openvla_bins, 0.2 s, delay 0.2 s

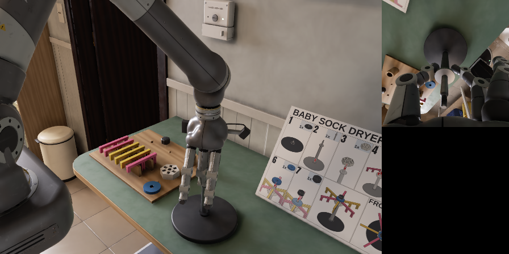R 41 126 839, 0 88 47, -26 45 -85, 27, tips 0 -26 176, 30 112 167, 0 24 178, -30 112 167. Base. Camera 1497, 1 -89 -46

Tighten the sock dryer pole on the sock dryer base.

128 128 128 129 53 88 46 128 128 128 128 128 128 128 128 128 128 128 128 128 128 128
